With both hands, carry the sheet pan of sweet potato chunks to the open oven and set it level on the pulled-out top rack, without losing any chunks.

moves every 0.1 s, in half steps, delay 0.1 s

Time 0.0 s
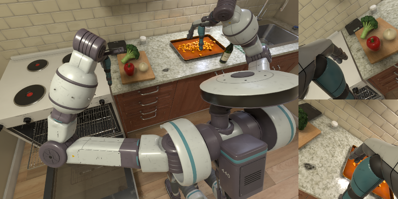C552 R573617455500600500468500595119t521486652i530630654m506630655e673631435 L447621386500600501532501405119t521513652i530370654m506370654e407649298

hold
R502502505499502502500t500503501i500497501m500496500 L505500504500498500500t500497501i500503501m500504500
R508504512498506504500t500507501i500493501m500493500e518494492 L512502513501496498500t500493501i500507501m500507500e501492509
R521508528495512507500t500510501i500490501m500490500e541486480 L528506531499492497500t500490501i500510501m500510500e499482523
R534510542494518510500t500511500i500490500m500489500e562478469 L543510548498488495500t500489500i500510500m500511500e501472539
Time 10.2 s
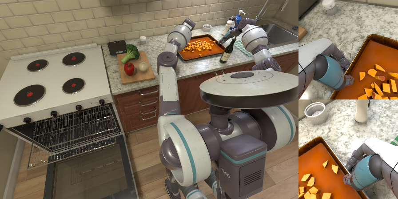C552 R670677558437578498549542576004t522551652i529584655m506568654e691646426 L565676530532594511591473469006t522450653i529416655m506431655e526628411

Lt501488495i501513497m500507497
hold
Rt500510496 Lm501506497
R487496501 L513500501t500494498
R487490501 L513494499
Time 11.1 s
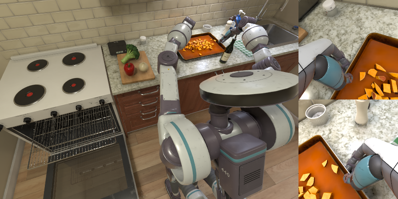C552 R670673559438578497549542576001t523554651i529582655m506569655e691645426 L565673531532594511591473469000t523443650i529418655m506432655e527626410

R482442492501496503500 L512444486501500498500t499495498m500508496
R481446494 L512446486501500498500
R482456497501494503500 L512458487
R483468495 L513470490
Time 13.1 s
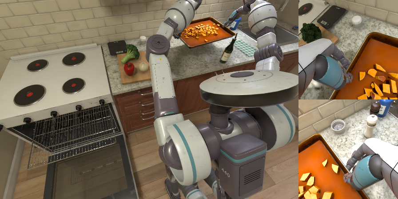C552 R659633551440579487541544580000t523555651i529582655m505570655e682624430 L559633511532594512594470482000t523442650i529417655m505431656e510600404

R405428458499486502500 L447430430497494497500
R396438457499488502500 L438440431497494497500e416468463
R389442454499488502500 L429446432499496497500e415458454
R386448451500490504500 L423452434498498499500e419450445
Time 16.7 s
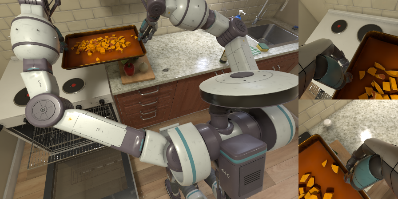C552 R485611448439579498556545570000t523556650i529582655m505571656e612593435 L379613426534594503588469464000t523441650i529415655m505431656e414606317

R407532421500504504500t500507497 L430530456502508501500
R408532419500504504500 L431530452503510499500e491516468
R409534417500504504500 L434532449503510499500
R413538417500504504500 L438534446502508501500
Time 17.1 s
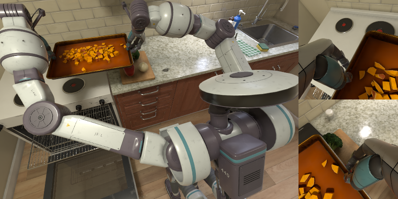C552 R468619433439579501559545567000t523556650i529583655m505571656e595593431 L362620416535594501586468460000t524441649i529415655m505430656e412610311

R416542416e420488463 L440538445502508501500
R417544412500502504500e430460449 L444540442500508500500
R420542411500502504500e433450442 L447542439500508500500
R426544411e428476449 L454542433502508501500
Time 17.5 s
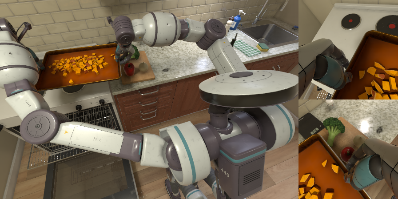C552 R453628417439579503561545565000t523557650i529583655m505572656e579590424 L346630404535594500585469458000t524440649i529414655m505430656e410615305

R431548411500500504500e425502456 L457546430
R436552409 L463548428
R440552408 L469548424501506498500
R452544417 L481540430
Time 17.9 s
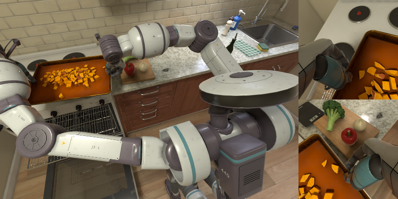C552 R441639400439579504562545564000t523557650i529583655m505572656e565588415 L335641389534594500585469456000t524440649i529414655m505430656e408621296

R464534431 L492530440
R474522453 L505516461
R480512470 L511508479
R485504483 L514502493
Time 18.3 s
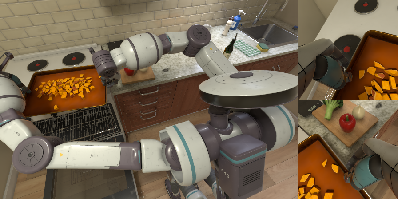C552 R437646389439579504563544564000t523557650i529583655m504572656e557591409 L330648377534594500584469456000t524439649i529413655m505429657e407626286

hold
hold
hold
R489496491498498506500 L514494502498502499500
R488500487 L512498496
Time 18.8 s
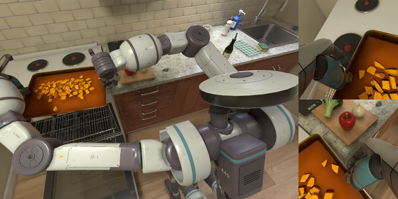C552 R436647388439579504562545564000t523557650i529583655m504572656e555591409 L330649375534594500584469456000t524439649i529414655m505429657e407626284

R488504482496496505500 L509502489498504499500
R489506480 L509504484497504497500
R491504481497498503500 L508502486
R493502484497498503500 L508500490496502498500
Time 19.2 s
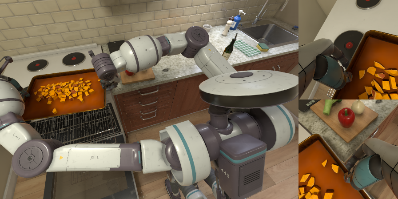C552 R436649385439579502562546563000t523557650i529583655m505572656e555593409 L329651372535594498584467457000t524440649i529414655m505430656e407627283

hold
L510494502
hold
L510492502
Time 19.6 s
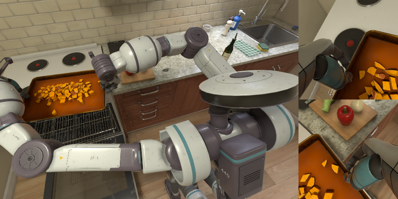C552 R436649384439579500562547563000t524557650i529583655m505572656e555593409 L329651371535594496584467458000t524440649i529415655m505430656e407627283

hold
hold
L509492504e498508504
Le498516506
hold
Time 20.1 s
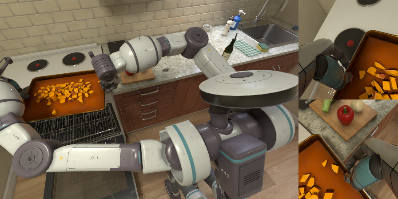C552 R436649384439579500562547563000t524557650i529583655m505572656e555593409 L329651371535594496584467458000t524440649i529415655m505430656e407628283

Re498502499 Le499518508
hold
Re498502499 L510494502e498522510
Lm501508496e499520513
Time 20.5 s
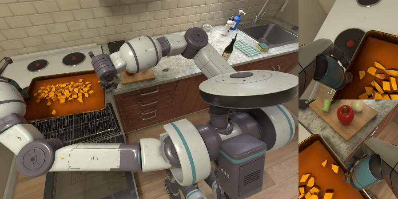C552 R436649384439579500562547563000t523557650i529583655m505572656e555594409 L329651371535594496584467458000t524440649i529415655m505430656e407631285

Re496502498 L510494502e499524513
Le498520516
Re502492496 Le500518515
Le499524517
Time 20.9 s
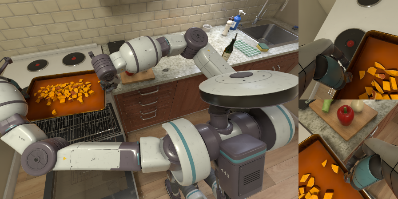C552 R436649384439579500562547563000t523557650i529583655m505572656e554594409 L329651371535594496584467458000t524440649i529415655m506430656e407635287

Le499524519
Le499522519
Le501524520
Le501526524
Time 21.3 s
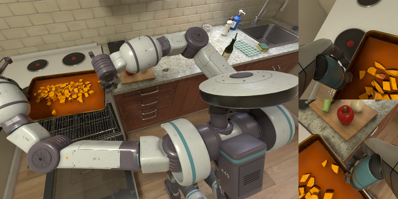C552 R436649384439579500562547563000t523557650i529583655m505572656e555593409 L329651371535594497584467458000t524440649i529415655m506430656e407640291

Le502528527
Le504530528
L512494503e502528531
Lm501509496e505530535
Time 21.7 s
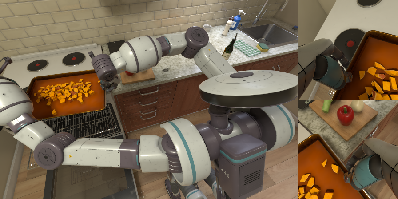C552 R436649384439579500562547563000t523557650i529583655m505572656e555593409 L329651371535594497584467458000t524440649i529415655m506430656e407646295

Le505528541
Le507528542
Le507524542
Le508524542
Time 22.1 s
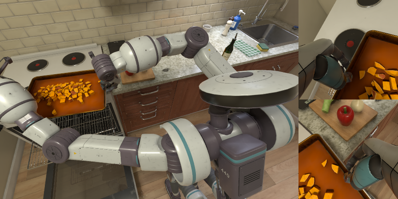C552 R436649384439579500562547563000t523557650i529583655m505572656e555593409 L329651371535594497584467458000t524440649i529415655m506430656e408651303

Le509522547
Le512522550
Le511516548
L509494504e514514551
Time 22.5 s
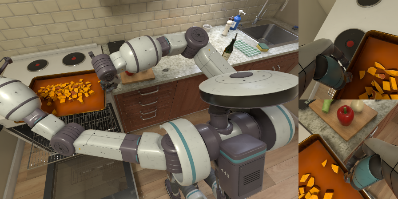C552 R436649384439579500562547563000t523557650i529583655m505572656e555593409 L329651371535594497584467458000t524440649i529415655m506430656e410656312

Le512510544
hold
L511496500
hold
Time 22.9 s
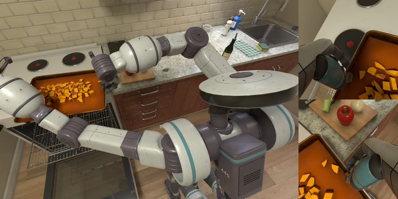C552 R436649384439579500562547563000t523557650i529583655m505572656e555593409 L329651371535594497584467458000t524440649i529415655m506430656e412658319

hold
L510494502501504498500
R493500495 L511498500
R495506491 L513504495
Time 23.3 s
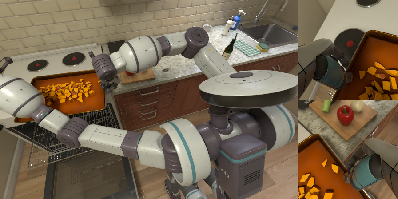C552 R436649384439579500562547563000t523557650i529583655m505572656e555593409 L329651371535594496584467457000t524440649i529415655m506430656e412658319

R498516484 L517514485500500500500
R503530473501496503500 L520528472e499542454
R508536464501494503500 L528536458501500498500e497550428
R514534456 L534532445501498498500e498548406
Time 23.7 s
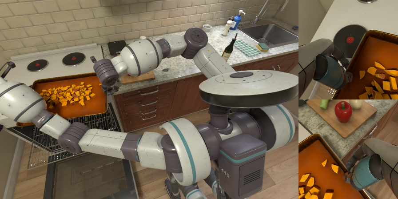C552 R438655380439579500561547564000t523557650i529583655m505572656e554594410 L330656367534594496585467458000t524440649i529415655m506430656e412663315

R518528451500494504500 L540526441501498498500e499542402
R521522450 L542520440501498498500e503534404
R521514455499494502500 L543512442501498498500m500509495e506526407
R520510456499492502500 L543506442501498498500e506516412
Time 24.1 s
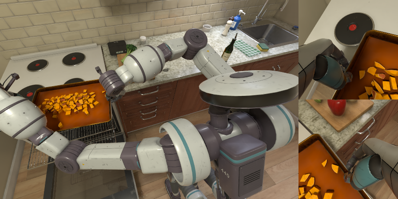C552 R443661372439579499559547565000t523557650i529583655m505572656e555596411 L336663355534594498586468461000t524440649i529415655m506430656e411672295

R520508456499492502500 L541504441501498498500e508514417
R519504458499492502500 L541502441501498498500e510510418
R519502460499492502500 L541500443499496497500e513508421
R518500462500492504500 L541498443499496497500e513504427
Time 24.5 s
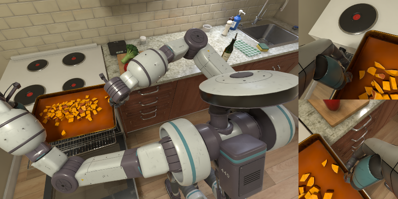C552 R449663363440580496557547568000t523557650i529583655m505572656e555596411 L343665343534594499588468464000t524440649i529415655m505430656e413676277

R516500466500492504500 L541498443499496497500e516504431
R514502467499490502500 L539500442501496498500e518506430
R512504466499490502500 L539500442501496498500e519504432
R512506466499490502500 L538504440499494497500e523508434
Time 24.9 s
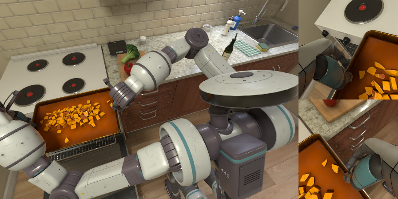C552 R454664357440579492553547570000t523557650i529583655m505572656e556595411 L349666331534594501589468468000t524440649i529415655m505430656e417678263

R509508467500488504500 L540506434498492499500e528510432
R509514469500486504500 L540512430498490499500e533516429
R505522467498484504500 L541518422500488500500e539520425
R503530467499480502500 L543528412500486500500e549530423
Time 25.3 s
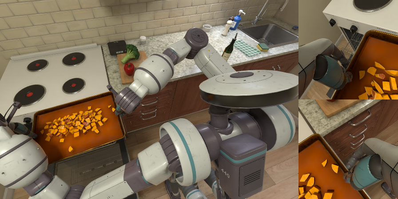C552 R458668351440579488548547574000t523557650i529583655m505572656e556596412 L355669317533594504592469476000t524440649i529415655m505430656e423681249

R498538469499478502500 L543538405498484499500e557540426
R492544473500478504500 L543546407498482499500e561542430
R486552477500476504500 L538552412498482499500e568528418
R479558478498476504500 L535558415498482499500e577508402
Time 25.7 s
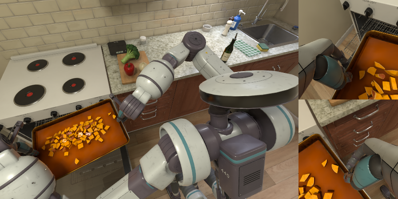C552 R459675346442579481539547579000t523557650i529583655m505571656e555600413 L361677300532595507594469487000t524440649i529415655m505430656e434689233

R473564480499476502500e483564510 L534564417497482501500e584488392
R470570483498476504500e482604518 L533570421497482501500e588478391
R464576487498476504500e483642521 L528574427499480502500e586472401
R460582492498478504500e487664516 L522580436499480502500e579494429
